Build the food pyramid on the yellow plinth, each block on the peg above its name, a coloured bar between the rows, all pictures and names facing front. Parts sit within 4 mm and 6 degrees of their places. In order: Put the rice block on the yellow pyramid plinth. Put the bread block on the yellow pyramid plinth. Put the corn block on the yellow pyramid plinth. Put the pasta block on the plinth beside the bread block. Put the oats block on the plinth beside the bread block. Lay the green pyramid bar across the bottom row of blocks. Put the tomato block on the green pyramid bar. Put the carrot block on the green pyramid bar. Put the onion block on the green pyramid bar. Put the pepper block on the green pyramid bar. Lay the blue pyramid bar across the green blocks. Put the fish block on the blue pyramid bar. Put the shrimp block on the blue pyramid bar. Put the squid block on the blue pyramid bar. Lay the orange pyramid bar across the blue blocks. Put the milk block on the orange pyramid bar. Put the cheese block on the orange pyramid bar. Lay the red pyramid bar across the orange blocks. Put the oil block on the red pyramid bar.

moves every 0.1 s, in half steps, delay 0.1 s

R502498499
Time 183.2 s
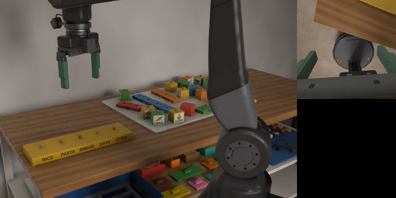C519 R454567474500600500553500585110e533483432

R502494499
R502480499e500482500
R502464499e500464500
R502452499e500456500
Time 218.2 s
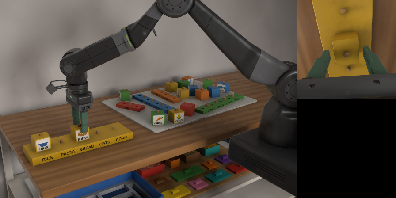C519 R443618516501600501444500583060e519511497

R593452554500504500500
R604478561
R608496563500504500500
R610502562500504500500
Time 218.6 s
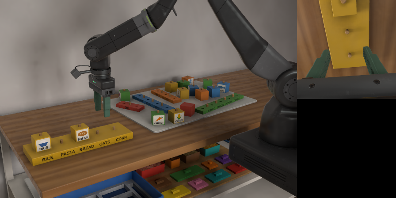C519 R463610528500600500446500584060e531497503

R611502564500504500500
R611504564500504500500
R610504562500504500500
R610504562500504500500
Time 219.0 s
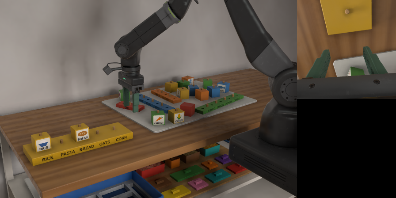C519 R487611542500600500449500586060e543487510

R611504564502504499500
R611506564502504499500
R607508562499504498500
R600508559500504500500
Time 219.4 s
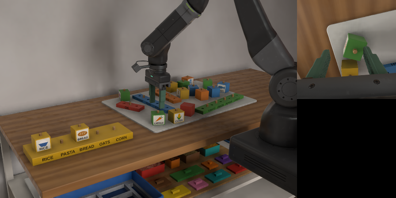C519 R511613556499600500451500587060e554482518

R585512550502502499500
R563514535
R536514519
R516506506
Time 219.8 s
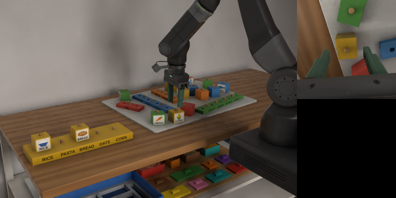C519 R528616566500600500453500588060e560480525

R503500501
hold
hold
hold
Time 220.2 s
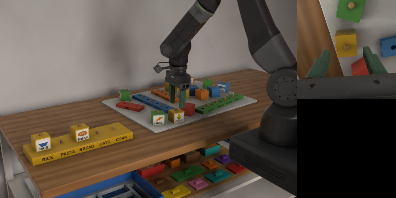C519 R528617566500600500453500588060e560481526

R502514499500502500500
R499530498
R499540498
R502542499
R504536499
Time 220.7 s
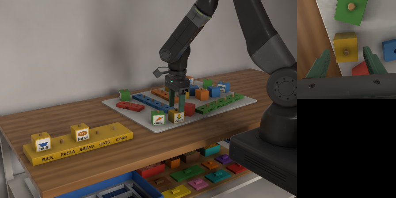C519 R528622566500600500453500588060e556484529

R502526499
R502512499
hold
hold
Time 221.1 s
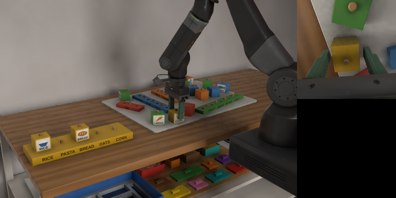C519 R528628566500600500453500588060e552487531

hold
R502500499500500500460
R502500499500500500460
R502498499500500500460
R502498499
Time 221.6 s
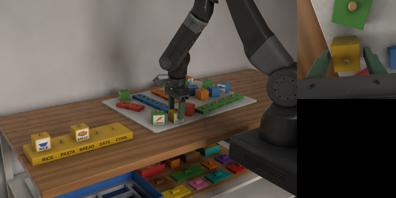C519 R528629566500600500453500588054e552487531

R502498499501500502460
R502498499501500502490
R502488499500500500490
R502470499500500500490
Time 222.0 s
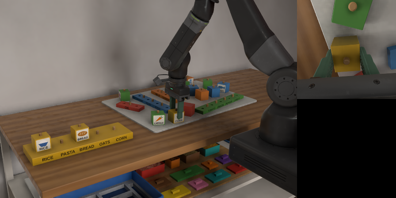C519 R528628566500600500453500588043e552487531

R501448497
R498426497
R479418485
R447420470499498498500
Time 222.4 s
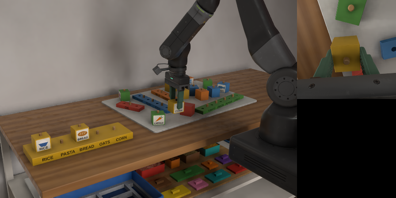C519 R527615565500600501453499589043e559481526

R420438454499494498500
R402466445500494500500
R391490440498494501500
R387500437498494501500
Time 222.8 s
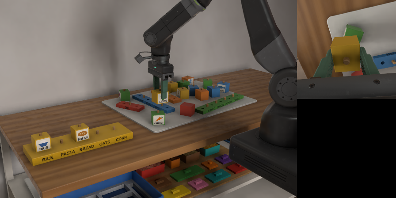C519 R508605555501600500450500587043e560478517

R389506436499494503500
R392512437499494503500
R397522441499494503500
R403534446499494503500
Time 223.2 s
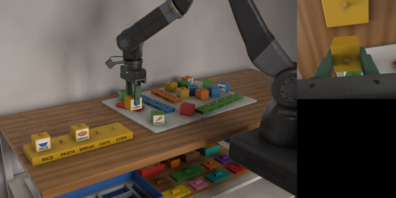C519 R483607541500600500446500584043e547485511

R425544458
R459548477
R486536490500500500500
R499516498
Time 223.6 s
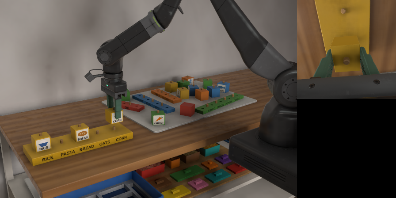C519 R469617534500600500445500583043e534495507

hold
hold
hold
R502504499
R503512498
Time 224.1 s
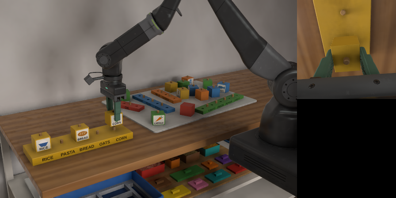C519 R469618534500600500445500583043e532496507

R504514499
R503512501
R503512501
R502512499
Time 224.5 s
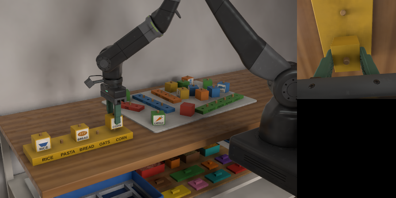C519 R469621533500600500445500583043e531498507

R502512499
R502510499
hold
hold
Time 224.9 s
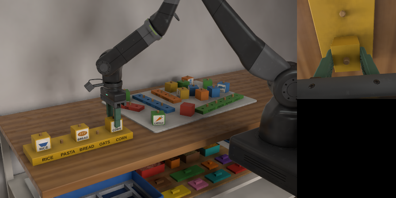C519 R469624533500600500445500583043e529500508

R504498499500500500517
hold
hold
hold
R502494499
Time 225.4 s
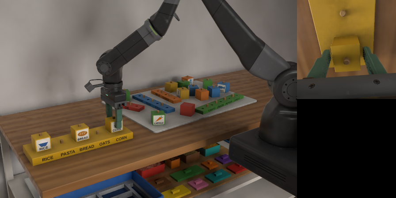C519 R469624533500600500445500583060e529499508

R503470501
R503442505
R513418523
R523410547500498500500
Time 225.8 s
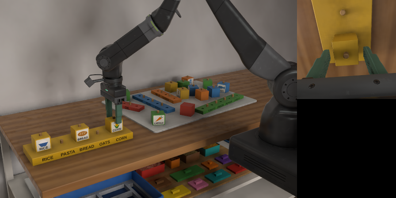C519 R469618534500600500445500583060e532496507

R538432576
R547466598500498500500
R551490608500496500500
R552504609
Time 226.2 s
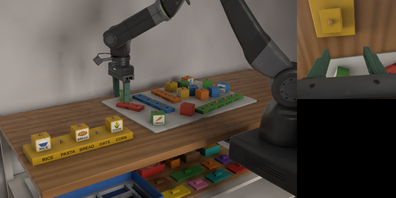C519 R476604549500600500444500583060e542489514

R552508609500498500500
R552508609500496500500
R552508609503496501500
R552508609503496501500
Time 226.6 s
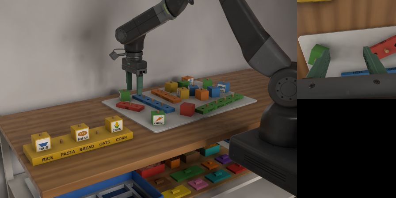C519 R487605574500600499441501581060e545491527

R554508608
R552508609500498500500
R552510609500496500500
R552510609
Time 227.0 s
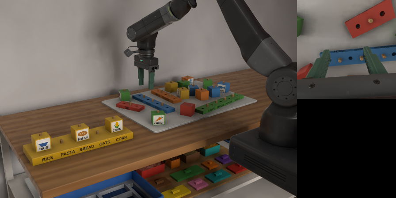C519 R499607598500600500439500580060e548495541

R552508609502496499500
R552508609
R551508608501496502500
R551508608
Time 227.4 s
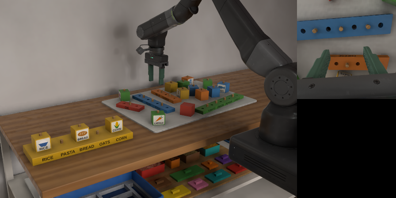C519 R510610623500600500437500578060e551503556

R552510609502498499500
R551512608502498499500
R549512601
R546514592501498502500
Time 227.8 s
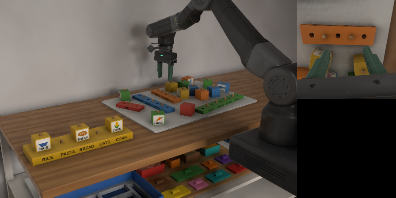C519 R521612647500600500435500576060e555515570

R534516571
R521518546502498499500
R510510522
hold
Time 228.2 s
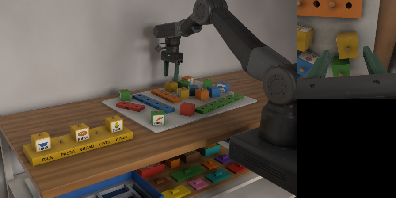C519 R529616664500600500434500575060e558528581

hold
hold
hold
R501498497
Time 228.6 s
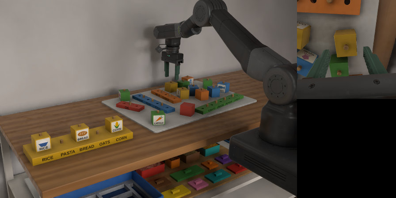C519 R529617665500600500434500575060e558529581

R501506497
R499522496
R498536494
R499542496
R501540497
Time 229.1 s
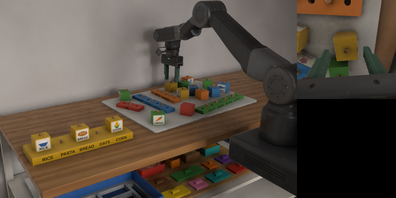C519 R529621664500600500434500575060e558530582

R501530497
R501518497
hold
hold
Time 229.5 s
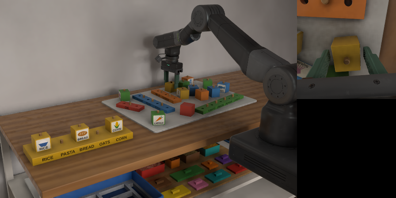C519 R529628664500600500434500575060e557534583

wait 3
R499498498
hold
hold
R501498497
hold
R501498497500500500460
R501498497500500500460
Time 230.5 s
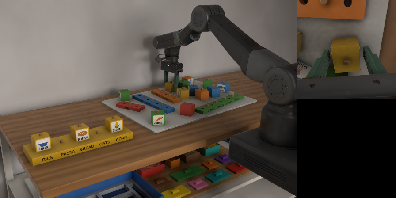C519 R529629664500600500434500575060e557534583

R501498497500500500460
R502498499500500500460
R502498499500500500490
R501498497500500500490
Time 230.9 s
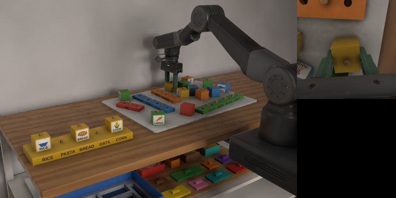C519 R529629664500600500434500575043e557534583

R501494497500500500490
R499478496
R496460491
R484448472500510500500
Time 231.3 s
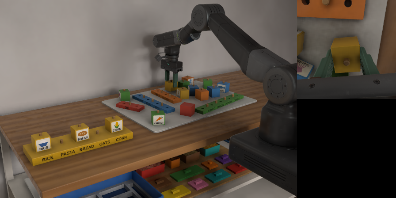C519 R529626664500600500434500575043e557533582

R471446452500520500500
R456448429500532500500
R445456412500544500500
R440464401500552500500
